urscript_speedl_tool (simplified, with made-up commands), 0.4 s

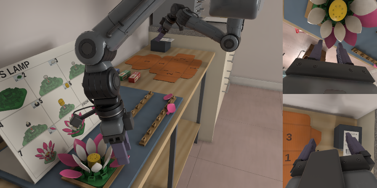R 113 380 1567, -48 79 39, 20 -33 92, 94. L -47 435 501, 21 98 -2, 3 1 100, 44. Base. Camera 512, 0 46 89, 100 0 0

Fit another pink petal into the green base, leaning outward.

right: speedl(in_tool([0.000, 0.000, 0.000, 0.00, 0.00, 0.00]), a=5)
right: rq_move(0)
left: speedl(in_tool([-0.055, 0.119, -0.038, -0.07, 0.01, -0.26]), a=5)
left: rq_move(137)
set_base([0.000, 0.000, 0.000])
